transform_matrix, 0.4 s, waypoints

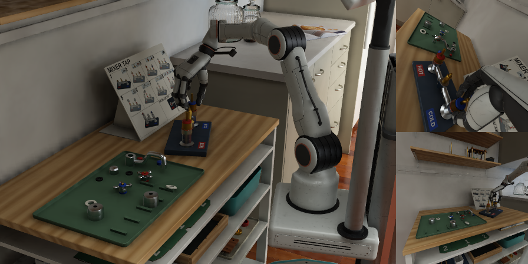R 541 -340 116, 1 -2 -100, 69 73 -1, 38, tips 21 37 176, 33 96 178, 9 96 178, -14 57 94, -30 55 85. Base. Camera 106 1601 857, 19 -90 -40, -98 -21 1
matrix: -0.728 0.686 0.006 0.541 0.686 0.728 -0.018 -0.340 -0.016 -0.009 -1.000 0.116; gripper: 0.038; thumb: 0.021 0.037 0.176; index: 0.033 0.096 0.178; middle: 0.009 0.096 0.178; ring: -0.014 0.057 0.094; little: -0.030 0.055 0.085
base: 0.000 0.000 0.000

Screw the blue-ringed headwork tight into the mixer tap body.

matrix: -0.972 0.236 -0.001 0.542 0.236 0.972 0.003 -0.338 0.002 0.003 -1.000 0.115; gripper: 0.037; middle: 0.009 0.095 0.178; ring: -0.014 0.057 0.093
